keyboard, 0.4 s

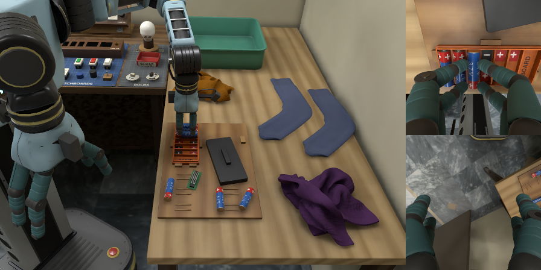R -189 397 331, 0 100 0, 50 0 87, 112, tips 19 -66 131, 19 66 131, -19 66 131, -19 -66 131. L -29 641 777, 0 100 0, 1 0 -100, 12, tips 19 14 131, 19 -14 131, -19 -16 131, -19 13 131. Base. Camera 691, 2 65 76, 100 -3 0

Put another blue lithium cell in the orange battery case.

L> r3 s1 x12 thumb 0 -4 0 index 0 4 0 ring 0 -4 0
